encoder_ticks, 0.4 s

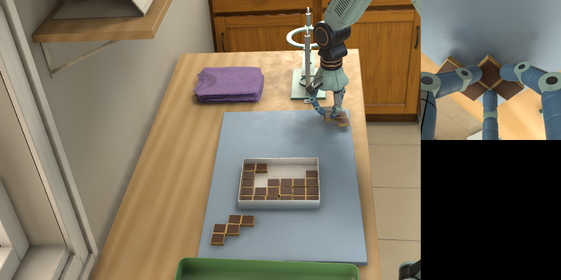R joints 33 24 119 8 31 21, 342 -231 915, 1 0 -100, 50 -87 0, 27, tips 0 -20 145, 19 10 146, -20 11 146. Torso joints 288. Base. Camera 201 1163 1868, 28 -76 -59, -96 -27 -12
2425,2316,3404,2139,2404,2281,27,0,-20,145,19,10,146,-20,11,146,288,0,0,2048

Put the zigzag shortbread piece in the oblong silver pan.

2426,2292,3398,2132,2434,2288,12,0,-17,144,13,8,143,-13,7,143,288,0,0,2048
